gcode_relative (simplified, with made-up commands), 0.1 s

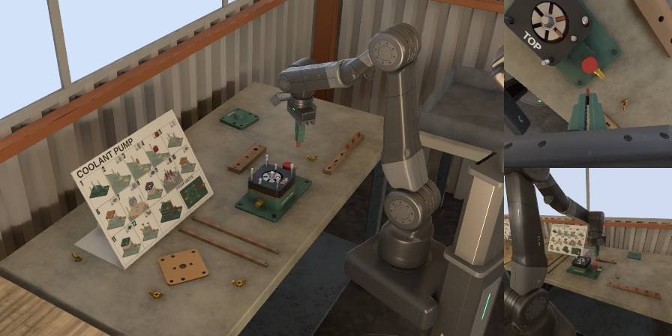R 496 6 169, 0 0 -100, 94 -33 0, 4. Base. Camera -678 1226 1169, 63 -55 -55, -65 -76 1

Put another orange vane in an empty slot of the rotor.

G91 G1 X-0.6 Y22.5 Z-1.2 A0.2 B0.1 C-3.1 S0.0
